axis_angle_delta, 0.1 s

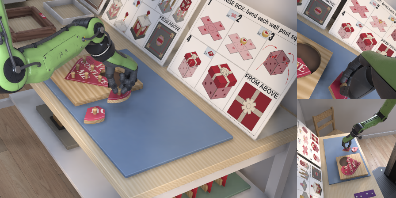R 419 -318 73, 0 0 -100, 89 -47 0, 5, tips 15 36 124, 24 57 125, 7 55 125, -10 41 61. Base. Camera -519 -1012 795, 71 45 -54, 58 -81 9

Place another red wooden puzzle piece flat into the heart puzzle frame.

position: 3.0 2.3 1.6; rotation: 0.00 0.00 1.00 3.0; gripper: 0.0; thumb: 0.1 0.4 -0.1; index: -0.1 -0.1 0.0; middle: 0.0 -0.2 -0.1; ring: 0.0 0.0 0.0
